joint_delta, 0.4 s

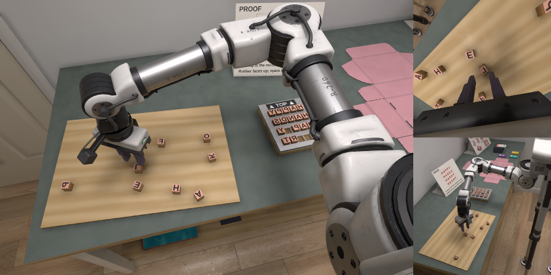R joints 11 96 -97 110 -86 82 -50, 580 320 81, -1 -1 -100, 53 85 -1, 31. Torso joints 663. Base. Camera 244 208 612, 55 -13 -83, -24 -97 0

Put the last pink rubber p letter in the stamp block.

R319482500312507514348500
